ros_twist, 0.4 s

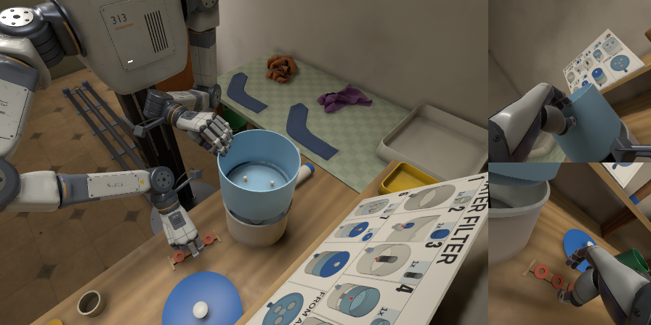R 455 -174 63, 0 0 -100, 99 -17 0, 54, tips 15 12 124, 24 81 125, 6 82 126, -10 40 66, -21 39 60. L 419 -9 298, 70 19 -69, -67 -18 -72, 5, tips 15 -36 124, 20 -60 125, 3 -53 125, -12 -55 122, -28 -67 109. Base. Camera 803 -268 781, -49 44 -75, 68 73 -2

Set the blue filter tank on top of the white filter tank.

right_twist: {linear: {x: 0.000, y: 0.000, z: 0.000}, angular: {x: 0.00, y: 0.00, z: 0.00}}
right_gripper: {position: 0.054}
right_thumb: {thumb_x: 0.000, thumb_y: 0.000, thumb_z: 0.000}
right_index: {index_x: 0.000, index_y: 0.000, index_z: 0.000}
right_middle: {middle_x: 0.000, middle_y: 0.000, middle_z: 0.000}
right_ring: {ring_x: 0.000, ring_y: 0.000, ring_z: 0.000}
right_little: {little_x: 0.000, little_y: 0.000, little_z: 0.000}
left_twist: {linear: {x: 0.003, y: 0.002, z: -0.050}, angular: {x: 0.02, y: -0.04, z: -0.05}}
left_gripper: {position: 0.000}
left_thumb: {thumb_x: -0.002, thumb_y: 0.003, thumb_z: 0.000}
left_index: {index_x: 0.000, index_y: 0.000, index_z: 0.000}
left_middle: {middle_x: 0.000, middle_y: -0.002, middle_z: 0.002}
left_ring: {ring_x: 0.001, ring_y: 0.003, ring_z: -0.001}
left_little: {little_x: 0.000, little_y: 0.004, little_z: 0.000}
cmd_vel: {linear: {x: 0.000, y: 0.000}, angular: {z: 0.000}}
